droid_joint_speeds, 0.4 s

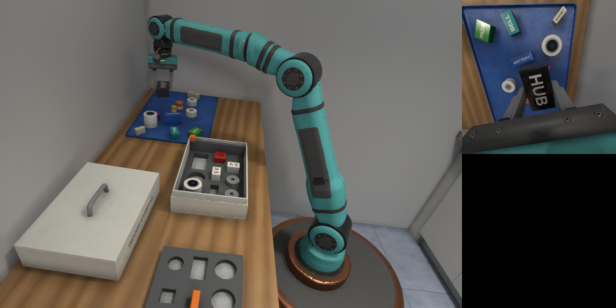R joints 15 22 70 0 89 51, 849 -204 980, 0 0 -100, 91 42 0, 49. Base. Camera 322 850 1442, 16 -82 -55, -96 -26 12

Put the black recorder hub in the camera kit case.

[-0.06, -0.14, 0.18, 0.00, -0.05, -0.64, 0.60, 0.000, 0.000, 0.000]
